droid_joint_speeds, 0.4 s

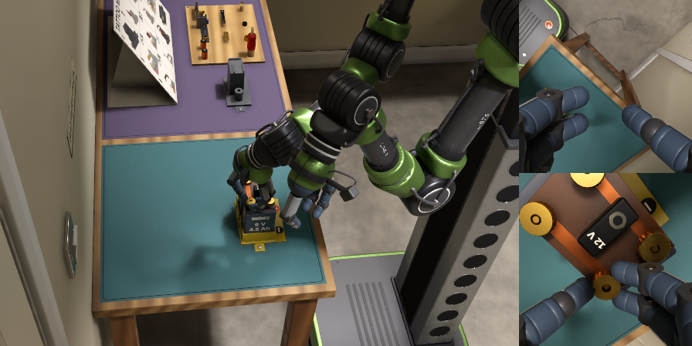R joints -44 16 77 -39 -86 -99, 484 79 128, -1 1 -100, -81 59 1, 11, tips 0 -16 144, 12 13 146, -12 12 145. L joints 15 11 139 -17 -111 -167, 440 349 413, 0 0 -100, 77 64 0, 25, tips 0 21 145, 12 -21 147, -12 -20 147. Torso joints 829. Base. Camera 677 1080 1365, -14 -65 -75, -99 14 6

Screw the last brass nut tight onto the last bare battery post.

[0.04, 0.20, -0.29, 0.14, -0.53, 0.83, 1.00, 0.000, -0.026, 0.008, 0.000, 0.022, 0.008, 0.000, 0.013, 0.003, 0.00, 0.00, 0.01, 0.00, 0.00, 0.00, 0.81, 0.000, 0.000, 0.000, 0.000, 0.000, 0.000, 0.000, 0.000, 0.000, 0.000, 0.000, 0.000, 0.000]
